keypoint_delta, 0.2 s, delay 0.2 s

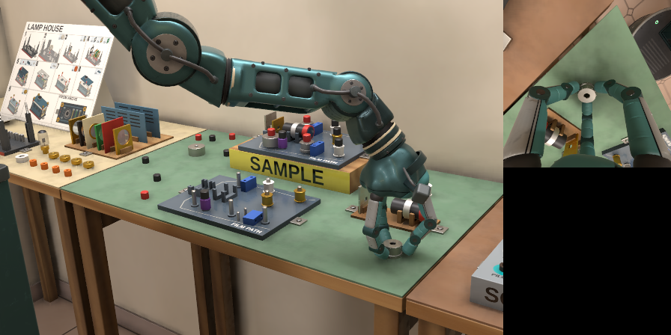R 190 461 875, 0 100 0, -95 0 31, 29, tips 0 -23 152, 19 11 153, -20 12 152. Base. Camera 480, -2 35 94, 100 6 0

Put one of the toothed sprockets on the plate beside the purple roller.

R500500500483500506517500494t500507498i490494496m509495497 B500500500
